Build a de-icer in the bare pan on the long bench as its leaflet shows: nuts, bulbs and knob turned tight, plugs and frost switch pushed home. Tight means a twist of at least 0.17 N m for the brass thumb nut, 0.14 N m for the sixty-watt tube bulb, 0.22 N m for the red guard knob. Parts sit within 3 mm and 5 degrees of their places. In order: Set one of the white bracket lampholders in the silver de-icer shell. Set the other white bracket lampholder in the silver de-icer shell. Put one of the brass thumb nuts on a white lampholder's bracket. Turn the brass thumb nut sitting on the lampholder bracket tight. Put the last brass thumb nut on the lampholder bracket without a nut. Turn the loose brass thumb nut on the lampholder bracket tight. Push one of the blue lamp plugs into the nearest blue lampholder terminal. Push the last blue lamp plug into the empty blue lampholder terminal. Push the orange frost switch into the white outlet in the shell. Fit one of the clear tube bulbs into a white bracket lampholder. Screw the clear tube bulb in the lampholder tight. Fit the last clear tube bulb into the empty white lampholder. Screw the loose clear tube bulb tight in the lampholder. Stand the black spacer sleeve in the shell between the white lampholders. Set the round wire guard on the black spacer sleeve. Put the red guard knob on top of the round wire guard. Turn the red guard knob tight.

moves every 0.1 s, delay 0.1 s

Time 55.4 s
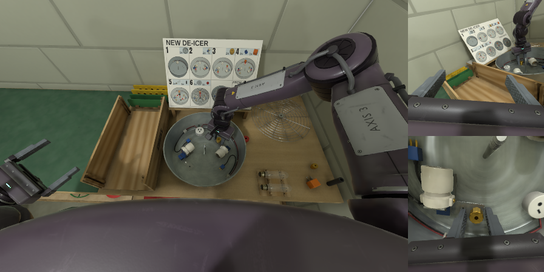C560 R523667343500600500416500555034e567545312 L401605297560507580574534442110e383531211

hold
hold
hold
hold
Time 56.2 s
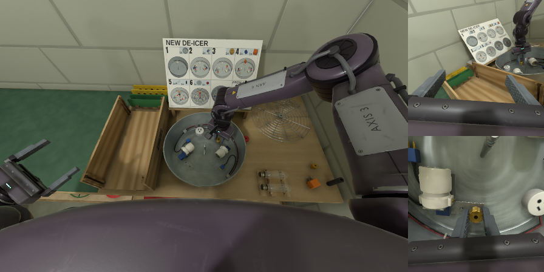C560 R523667344500600500426500567024e569547312 L400605297560507580574534442110e383531211

R501500499500552500500
R500500499500553500500
R500500499500553500500
R500500499500553500500
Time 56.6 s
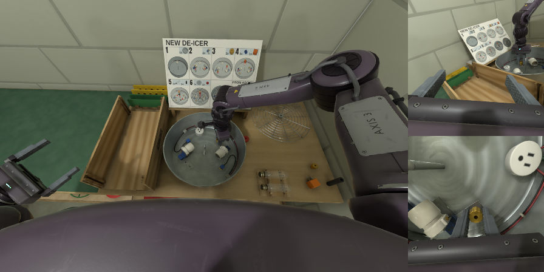C560 R523667344500600500498500600024e574554311 L400605297560507580574534442110e383531211

R500500499500553500500
R500500500500554501500
R501500500501553501500
R501500500501553500500
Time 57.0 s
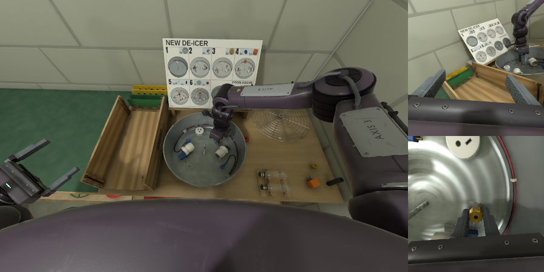C560 R523667343500600500572500570024e578562309 L400605297560507580574534442110e383531211

R501500500500554500500
R501500500500553500500
R501500500500553500500
R502500500500553500500
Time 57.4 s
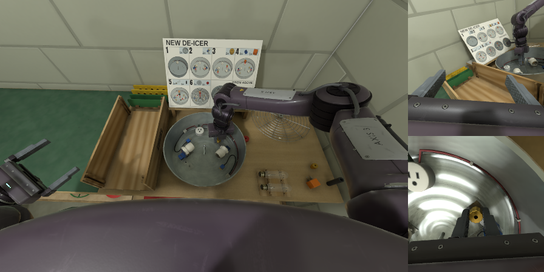C560 R523667343500600500600500495024e580568308 L400605297560507580574534442110e383531211

R502500500500553500500e500510497
R502500500500553500500
R502500500500554500500
R502500500500553500500e499509497
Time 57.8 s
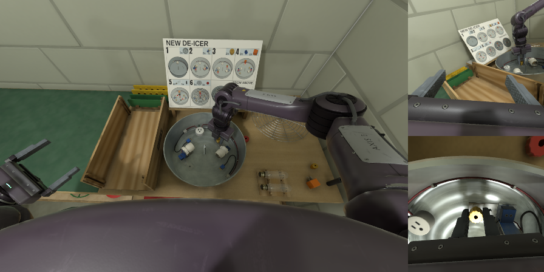C560 R523668343500600500564500423024e581574306 L401605297560507580574534442110e383531211

R503500500500553500500e499504499
R503500500500553500500e498497502
R503500499500553500500
R503500499500554499500e498501500
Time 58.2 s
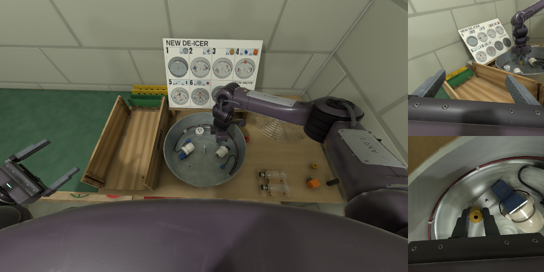C560 R523668344499600500488500401024e582575305 L401605297560507580574534442110e383531211

R503500499500553500500e498499501
R503500499500553500500e498499501
R503500498499554500500e497501501
R502500498499553500500e497500501
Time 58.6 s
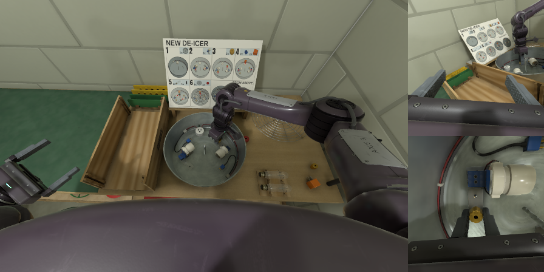C560 R523668344499600501419500442024e582575305 L401605297560507580574534442110e383531211

R502500498500553500500
R502500498500541500500
R502500498499519500500
hold
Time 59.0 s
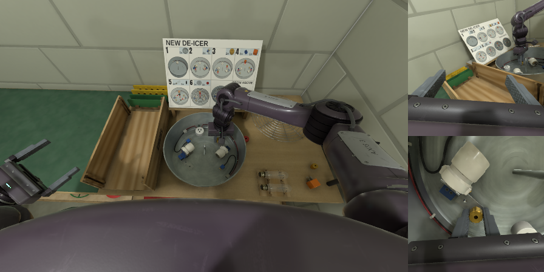C560 R523668344500600500400500506024e582577304 L401605297560507580574534442110e383531211

hold
R502500498500499500510
hold
hold
R501500498
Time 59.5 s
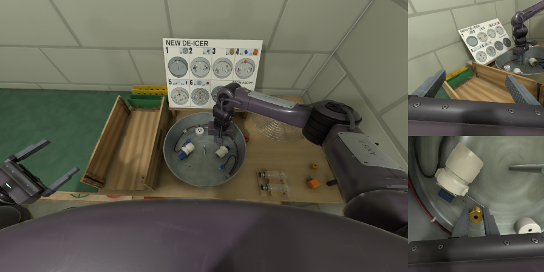C560 R523668344500600500400500507033e582577304 L401605297560507580574534442110e383531211

R500499499500496500500e496495503
R500499499500477500500
R500499499500457500500
R500499499501448500500
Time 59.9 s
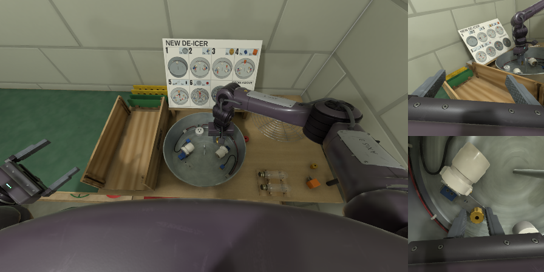C560 R523668344500600500402500482034e581574305 L400605297560507580574534442110e383531211

R500499499501447500500
R502499499500447500500e495486506
R501499499500447500500
R501499499500447500500
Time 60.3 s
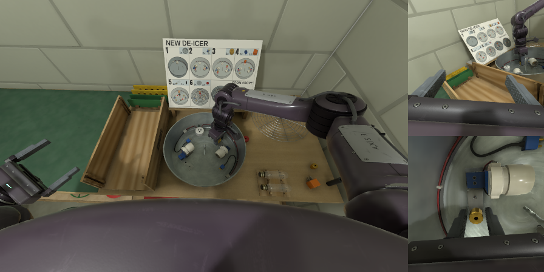C560 R523668344500600500446500416034e580569307 L400605297560507580574534442110e383531211

R501499499500446500500e494485505
R500499499500447500500
R501499499500447500500
R501499499500447500500
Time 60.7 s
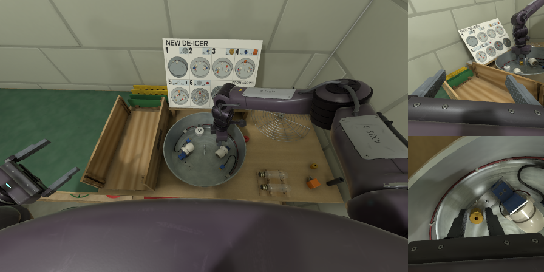C560 R523668343500600500525500403034e578562309 L400605297560507580574534442110e383531211

R501499499500447500500e491485504
R501499499500447501500
R501499499500447501500
R500499499501447500500e488483503
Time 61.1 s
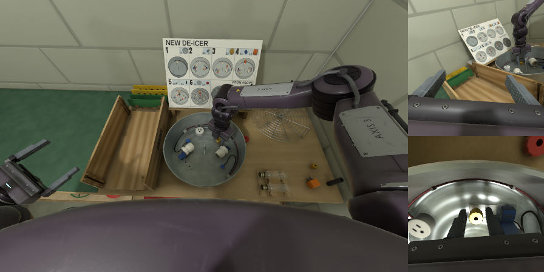C560 R523668344500600500588500453034e575556311 L400605297560507580574534442110e383531211

R501499499501447500500
R501499499500447500500e492492501
R501500499500447500500e497501501
R501500499500447500500e499502500 Le499501501
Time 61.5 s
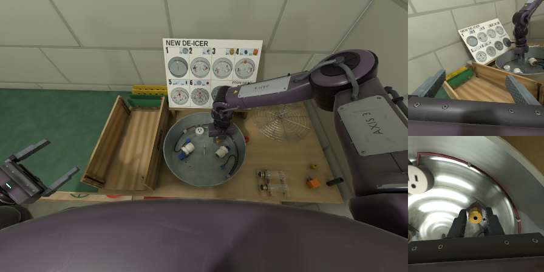C560 R523668344500600500595500533034e572551311 L400605297560507580574534442110e383531211

R501499499500447500500e498500500 Le499501502
R501499499500447500500e497500501
R501499499500447500500e499500500 Le499501501
R500499499500447501500e499501501
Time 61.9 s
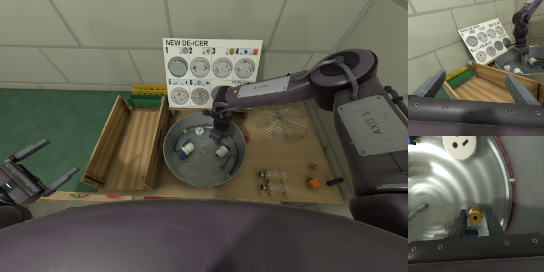C560 R523668344500600500541500591034e572551311 L400605297559507580574534442110e383531211

R501500499500447501500e498499501
R502500499500447500500e497499500 Le500501500
R501499499500447500500
R500499499500447500500
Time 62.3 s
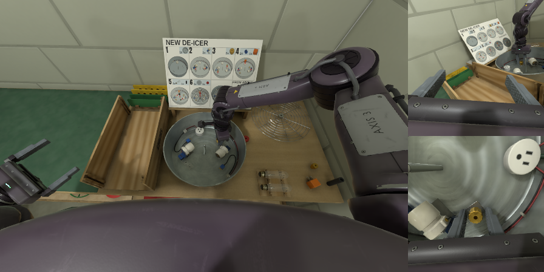C560 R523668344500600500461500592034e571549312 L400605297559507580574534442110e383531211

R500499499501450500500
R501499499501469500500
R502499499500490500500
hold
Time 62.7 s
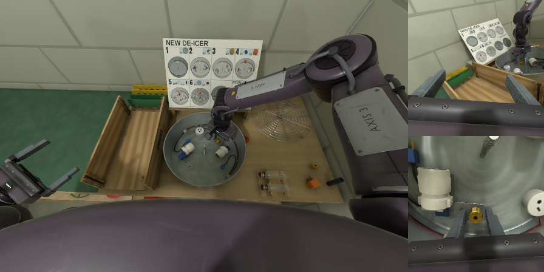C560 R523668344500600500417500555034e568545312 L401605297560507580574534442110e383531211

R501499499500501500485
hold
hold
hold
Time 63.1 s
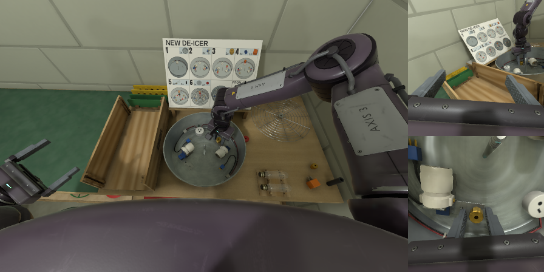C560 R523668344500600500417500555034e567545312 L400605297559507580574534442110e383531211

hold
hold
R501500499500503500500
R501500499500523500494
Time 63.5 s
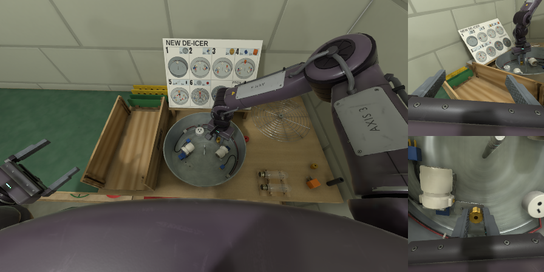C560 R523668344500600500417500556024e567545312 L400605297560507580574534442110e383531211

R501500499500543501500
R501500499500551501500
R501500499500553500500
R501500499500553500500
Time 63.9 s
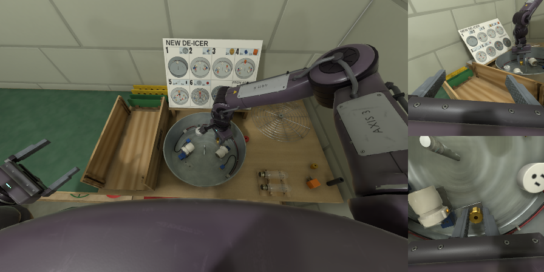C560 R523668343500600500467500595024e573552311 L400605297560507580574534442110e383531211

R501500499500553500500
R501500499500553500500
R501500499500553501500
R501500500500553501500
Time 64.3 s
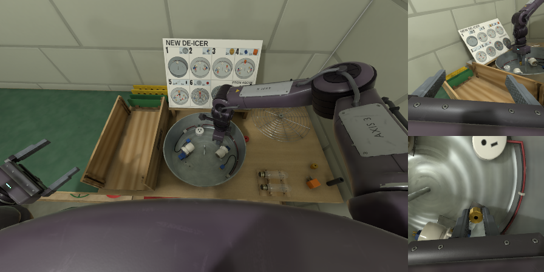C560 R523668343500600500547500588024e577559310 L400605297560507580574534442110e383531211

R501500500500553500500
R501500500500553500500
R501500500500554500500
R501500500500553500500
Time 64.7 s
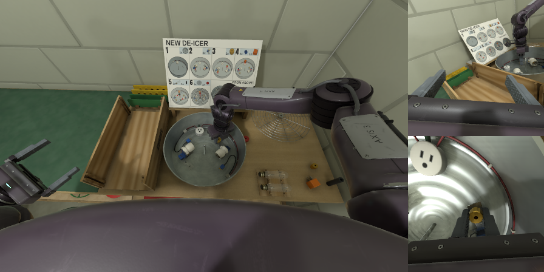C560 R523668344500600500597500526024e580566308 L400605297560507580574534442110e383531211

R501500500500553500500
R502500500500553500500
R502500500500553500500e500510497
R502500500500554500500
